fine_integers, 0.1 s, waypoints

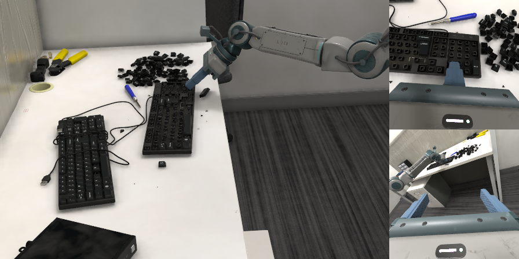R 545 -345 953, 43 85 -30, 76 -52 -39, 110. L 831 351 785, 60 41 -68, 56 -83 0, 0. Camera -179 1708 1519, 53 -71 -46, -82 -58 -4
54538,-34476,95295,-19141,-6732,-10795,11000,83051,35118,78480,-25702,-7877,-11125,0

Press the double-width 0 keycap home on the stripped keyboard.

54790,-34305,95217,-19166,-6735,-10774,11000,82987,35181,77310,-25807,-7893,-10895,11
